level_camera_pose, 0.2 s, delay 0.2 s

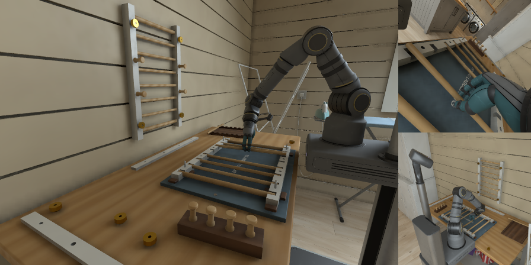R 209 266 780, 0 100 0, -46 0 -89, 7, tips 13 28 105, 18 48 105, 3 48 105. Base. Camera 309, 0 24 97, 100 0 0
R552567445500600500454500411007t500500500i500500500m500500500 B500500500

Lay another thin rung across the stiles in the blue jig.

R551568445499600500454499411000t501514495i499491497m501495498
